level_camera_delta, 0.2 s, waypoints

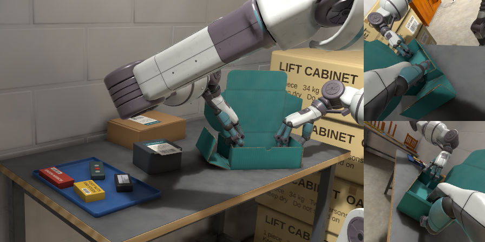R 420 534 1585, -16 99 -3, -97 -16 -18, 10, tips 22 46 150, 30 76 154, 6 78 154. L 142 498 1516, -27 95 14, -94 -23 -25, 0, tips 83 -118 99, 33 -101 129, 6 -105 137. Base. Camera 571, 2 27 96, 100 -6 0

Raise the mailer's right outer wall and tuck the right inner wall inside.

R500504500499500499490t503519493i499479492m501488494 L497496499499500503500i502500501m499498502 B500500500
